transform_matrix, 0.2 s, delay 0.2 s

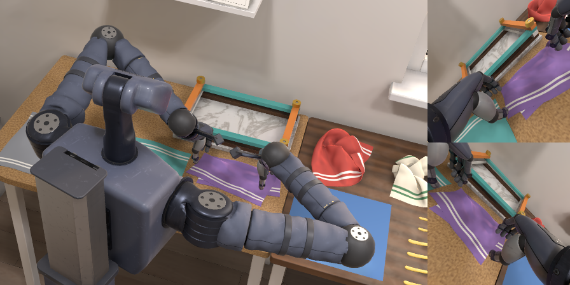R 448 -192 846, 0 0 -100, 91 42 0, 42, tips 15 18 125, 21 76 126, 4 75 125, -13 76 122, -27 77 110. L 428 3 845, 0 0 -100, -100 -7 0, 42, tips 15 -18 124, 21 -76 126, 4 -75 125, -12 -76 122, -28 -78 109. Base. Camera -729 -630 2144, 65 33 -69, 52 -85 8
right matrix: -0.423 0.906 0.003 0.448 0.906 0.423 0.000 -0.192 -0.001 0.003 -1.000 0.846; gripper: 0.042; thumb: 0.015 0.018 0.125; index: 0.021 0.076 0.126; middle: 0.004 0.075 0.125; ring: -0.013 0.076 0.122; little: -0.027 0.077 0.110
left matrix: 0.073 -0.997 -0.003 0.428 -0.997 -0.073 0.000 0.003 0.000 0.003 -1.000 0.845; gripper: 0.042; thumb: 0.015 -0.018 0.124; index: 0.021 -0.076 0.126; middle: 0.004 -0.075 0.125; ring: -0.012 -0.076 0.122; little: -0.028 -0.078 0.109
base: 0.000 0.000 0.000

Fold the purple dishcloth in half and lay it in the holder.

right matrix: -0.424 0.906 -0.001 0.436 0.906 0.424 0.000 -0.192 0.000 -0.001 -1.000 0.847; thumb: 0.015 0.018 0.124; index: 0.021 0.075 0.126; ring: -0.013 0.075 0.122; little: -0.027 0.077 0.109
left matrix: 0.073 -0.997 -0.005 0.421 -0.997 -0.073 0.001 0.005 -0.001 0.005 -1.000 0.847
